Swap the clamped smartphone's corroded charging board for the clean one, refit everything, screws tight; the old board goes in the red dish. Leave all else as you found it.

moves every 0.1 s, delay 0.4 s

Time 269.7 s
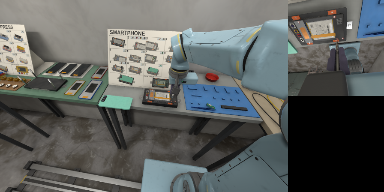C545 R533585338500600501599500513007e549518260 E508546

R501505499499451500500
R501505499499452500500
R501505500499452500500
R501505500499452500500
R501505500499451500500
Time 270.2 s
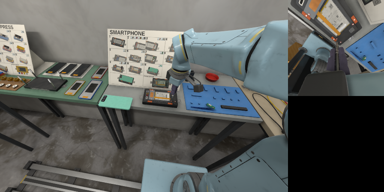C545 R534585338499600501552500586007e549518259 E508546

R502505500499451501500
R502505500499450501500
R501502500499462500500
R501497500499482500500
R500494500
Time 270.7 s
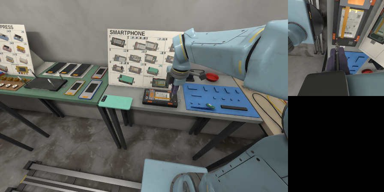C545 R534585338500600500474500596007e549518259 E508546

R500496500500499500500
hold
R500500500
hold
R500501500500511500500
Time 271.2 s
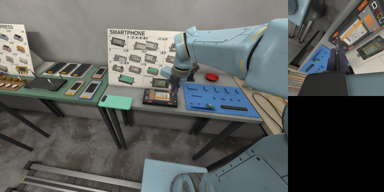C545 R535584338499600500428500570007e549518259 E508546

R499502500500530500500
R499503499500543500500
R499502499500547500500
R498500499500548499500
R498500500500548499500
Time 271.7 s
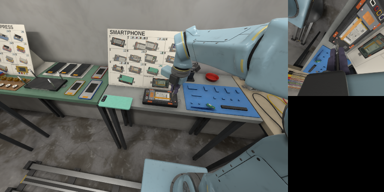C545 R535584338499600500444500583007e549518259 E508546

R499500500501547500500
R499500500501546500500
R499500500500546500500
R499500501500547500500
R499500501500548500500
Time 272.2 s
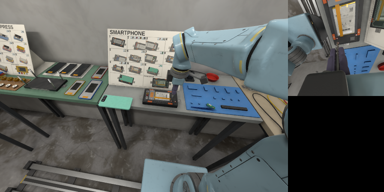C545 R534584338499600500531500595007e549518259 E508546

R499500501500547500500
R499501502500548500500
R499500502500548499500
R500500502500548500500
R500500502500549500500
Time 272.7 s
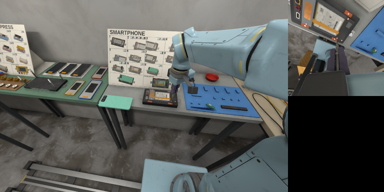C545 R534584338499600501594500535007e549518259 E508546

R501500501500549500500
R501500501500549500500
R501500501500549500500
R501500502500549500500
R501500501501549500500
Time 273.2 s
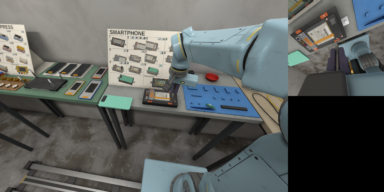C545 R533584339500600501589500454007e549518260 E508546

R501500500501549500500
R501500500500549500500
R502500500500549500500
R502500500500546500500
R501502500500530500500
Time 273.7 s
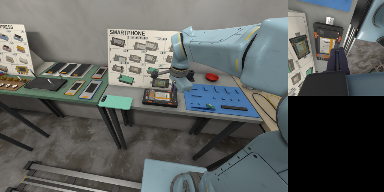C545 R534584339501600500516500401007e549518261 E508546

R500504500501511500500
R500503499501502500500
hold
hold
R500500500
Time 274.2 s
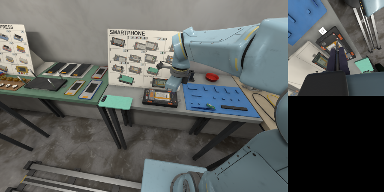C545 R535585339501600499446500416007e549518261 E508546

R499498500
hold
R500500499500499500500
R500502500500495500500
R500503500500491500500
R500504501499486500500
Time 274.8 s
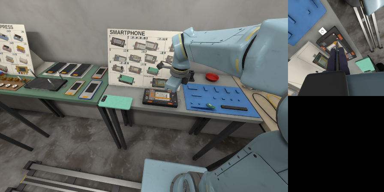C545 R535585339501600500445500416007e549518261 E508546

R500505501499481500500
R499505500500469500500
R499505500500457500500
R499505500499452500500
R499505500499450500500
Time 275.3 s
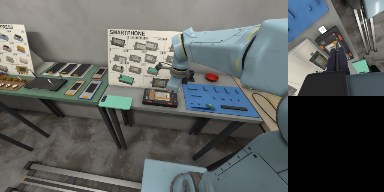C545 R534585339501600500460500408007e549518261 E508546

R499505499500451500500
R499505499500451500500
R499505499500451500500
R499505499500450499500
R499505499500450499500
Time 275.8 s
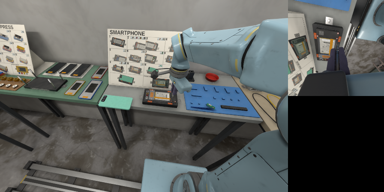C545 R534585339500600500532500405007e549518261 E508546

R500505499499450500500
R500505499499450501500
R500505499500451500500
R500505499500452500500
R501505499500452501500
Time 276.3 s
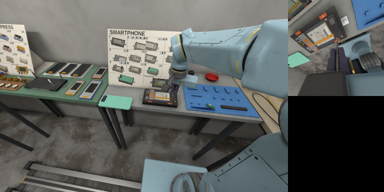C545 R533585339501600501598500478007e549518260 E508546

R501505499500453501500
R501505499500452500500
R501505500499452500500
R502505500499452501500
R501505500499452501500
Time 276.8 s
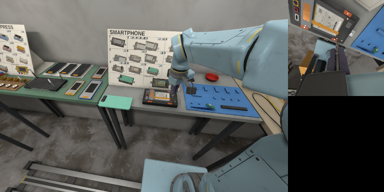C545 R534585338499600501577500564007e549518259 E508546

R501505500500453500500
R501505500500453500500
R502505501499451501500
R501505502498451501500
R500502501499463500500
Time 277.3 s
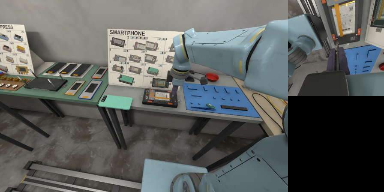C545 R534585338499600500507500600007e549518259 E508546

R500497500500483500500
R500495499
hold
R500499500
hold
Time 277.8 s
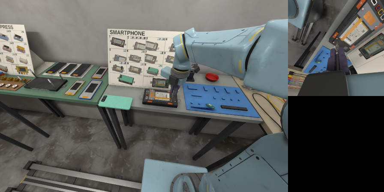C545 R535585338500600500431500572007e549518260 E508546

hold
R500501500500513500500
R500502500500532500500
R499502500500543500500
R499501500500547500500
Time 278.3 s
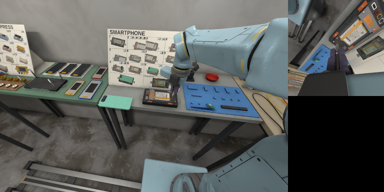C545 R535584338500600500428500569007e549518259 E508546

R499501499501548500500
R498501499501548499500
R498500500500547499500
R498500501500547500500
R499500501500547500500
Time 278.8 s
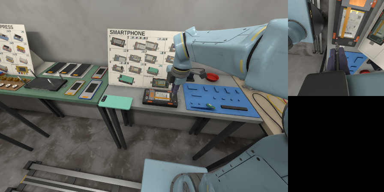C545 R535584338499600500497500600007e549518259 E508546

R499500501500547500500
R499500501500548500500
R499500501500548500500
R500500501500548500500
R500500501500547500500
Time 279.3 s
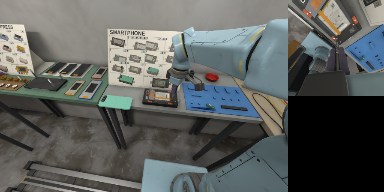C545 R534584338500600500576500565007e549518259 E508546

R499500501500547499500
R499500502500548499500
R500500502500548500500
R501500501501548500500
R501500501501550500500
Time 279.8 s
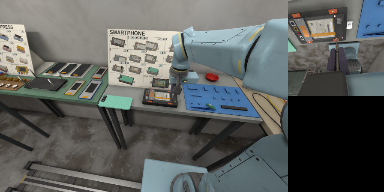C545 R533584338500600501599500490007e549518260 E508546

R501500501500550500500
R501500501500549500500
R501500501500550500500
R502500500501549500500
R502500500501550500500
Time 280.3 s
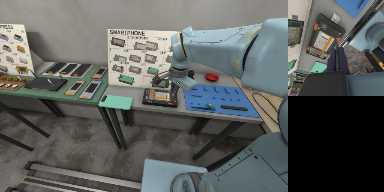C545 R534584339501600500543500410007e549518261 E508546

R501500500500549500500
R501500500500550500500
R501501499501534500500
R501503499501508500500
R500505500500491500500
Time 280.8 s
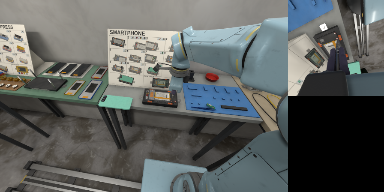C545 R534584339501600499452500412007e549518261 E508546

R500504500500484500500
R499505501499474500500
R499505501499461500500
R498505501499453500500
R498505500500450500500
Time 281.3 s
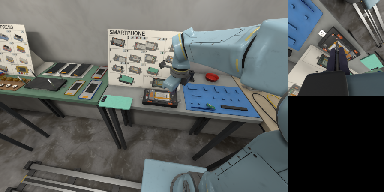C545 R535585339501600500438501421007e549518261 E508546

R498505499500451500500
R498505499500451500500
R499505499499450500500
R499505499499450500500
R499505499499451500500
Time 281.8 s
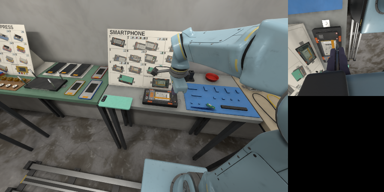C545 R534585339501600500508500400007e549518261 E508546

R499505499499451500500
R499505499499450500500
R500505498500450500500
R500505498500450500500
R500505498500450500500
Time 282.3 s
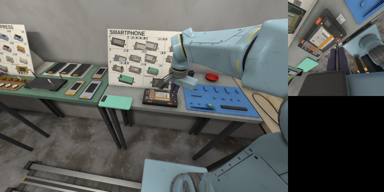C545 R534585339500600501584500446007e549518260 E508546

R500505499499451500500
R501505499499451500500
R501505499499450500500
R502505499500450501500
R501505499500451500500
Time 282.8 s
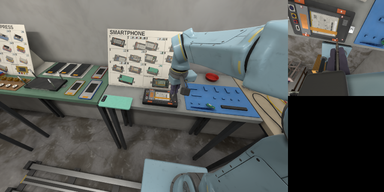C545 R534585338500600501590500544007e549518259 E508546

R501505500499450500500
R501505500499450500500
R502505501499451501500
R501505501499451500500
R501505501499450500500
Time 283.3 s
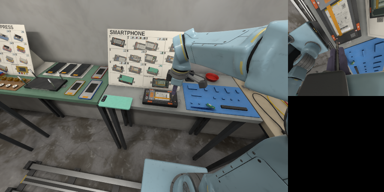C545 R534585338500600501519500598007e549518259 E508546

R501502500500463501500
R501496500499483501500
R500494500
R500497500500499500500
hold
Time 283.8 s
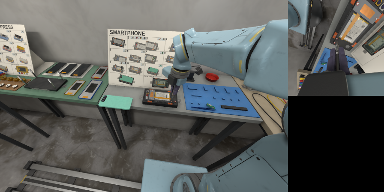C545 R535585338500600500442500581007e549518260 E508546

hold
R500500500500503500500
R500501500500520500500
R499502500500538499500
R498502500500547499500
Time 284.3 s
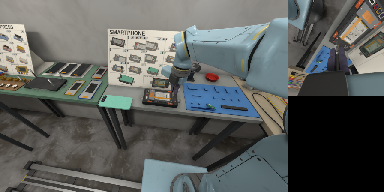C545 R535583338499600499436500576007e549518259 E508546

R498502499501547500500
R499501499501547500500
R499500500500548500500
R498500501500548499500
R498500501500548499500
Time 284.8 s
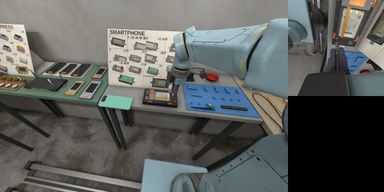C545 R535584338499600500487500599007e549518259 E508546

R499500501500548500500
R499500501500547500500
R499500501500547500500
R499500501500548500500
R500500502500548500500
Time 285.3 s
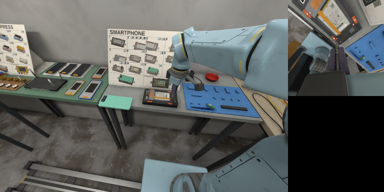C545 R534584338500600500570500571007e549518259 E508546

R499500502500547499500
R500500501500548500500
R500500501501547500500
R501500502500548500500
R501500501500549500500
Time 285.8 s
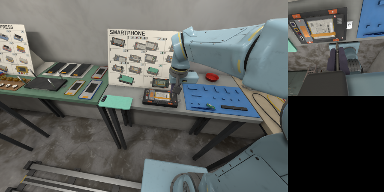C545 R533584339500600500599500488007e549518260 E508546

R502500501500550500500
R501500501500550500500
R501501501500550500500
R502500499501549500500
R502500499501549500500
